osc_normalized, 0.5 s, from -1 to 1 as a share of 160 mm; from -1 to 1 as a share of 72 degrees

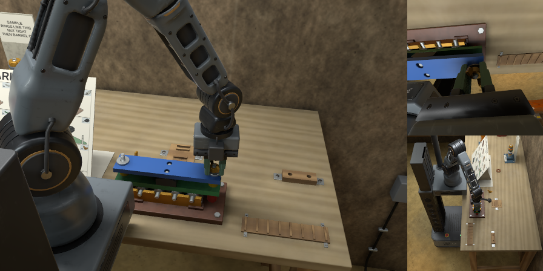R 265 -270 974, 0 0 -100, 11 -99 0, 21. Base. Camera -349 -308 1522, 80 9 -60, 13 -99 3

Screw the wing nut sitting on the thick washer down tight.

[0.001, -0.002, -0.001, 0.000, 0.000, -0.627, -0.14, 0.000, 0.000, 0.000]
